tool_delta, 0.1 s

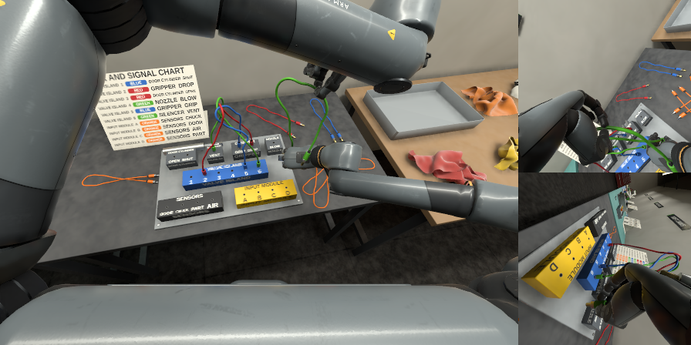R 112 577 416, -1 79 61, -100 -1 0, 6, tips 17 34 123, 24 57 125, 6 57 125, -13 51 121. L 131 301 419, -34 94 -4, 9 0 -100, 0, tips 18 -37 108, 24 -53 109, 6 -45 63, -14 -43 57. Base. Head 0 57. Camera 714, 0 84 54, 100 0 0

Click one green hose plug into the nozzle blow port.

R462511525499496503494t505532485i498479490m500489495r500500500 L493452502501500500501t500492497i500506497m500500500r500501500 B500500500
